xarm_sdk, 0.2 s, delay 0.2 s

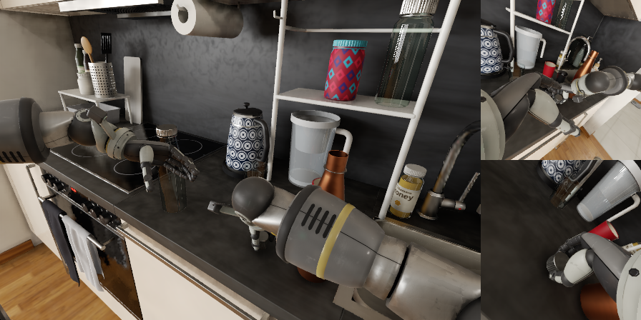R 550 99 29, 0 0 -100, 98 18 0, 29, tips 12 19 104, 19 61 106, 3 60 105, -10 54 102, -23 55 92. L 433 234 198, -24 -83 -50, -96 28 0, 79, tips 13 6 104, 18 -85 105, 3 -85 106, -11 -85 102, -23 -84 88. Camera 163 -94 433, 76 50 -43, 56 -83 3
right.set_servo_cartesian([550.3, 98.9, 29.0, 179.9, 0.0, 100.6])
right.set_gripper_position(307)
right.move_thumb(12.3, 18.9, 104.0)
right.move_index(19.1, 60.8, 105.6)
right.move_middle(2.6, 60.4, 105.2)
right.move_ring(-10.3, 53.6, 102.1)
right.move_little(-23.2, 55.4, 91.6)
left.set_servo_cartesian([432.6, 233.7, 198.2, -180.0, -59.8, -106.4])
left.set_gripper_position(830)
left.move_thumb(12.6, 6.3, 104.3)
left.move_index(17.6, -85.1, 105.5)
left.move_middle(3.3, -84.8, 105.5)
left.move_ring(-11.0, -85.0, 102.3)
left.move_little(-23.0, -83.6, 88.1)

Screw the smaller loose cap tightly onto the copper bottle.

right.set_servo_cartesian([545.4, 98.7, 106.6, 180.0, 0.0, 100.7])
right.set_gripper_position(148)
right.move_thumb(17.5, 58.7, 85.0)
right.move_index(16.4, 32.9, 95.6)
right.move_middle(3.5, 43.4, 100.2)
right.move_ring(-10.3, 50.6, 102.1)
right.move_little(-23.2, 52.4, 91.6)
left.set_servo_cartesian([435.4, 220.9, 190.1, -179.9, -67.8, -102.4])
left.set_gripper_position(850)
left.move_thumb(12.6, 7.3, 104.3)
left.move_index(17.6, -86.1, 105.5)
left.move_middle(3.3, -85.6, 105.5)
left.move_ring(-11.0, -87.2, 102.3)
left.move_little(-23.1, -86.3, 86.7)
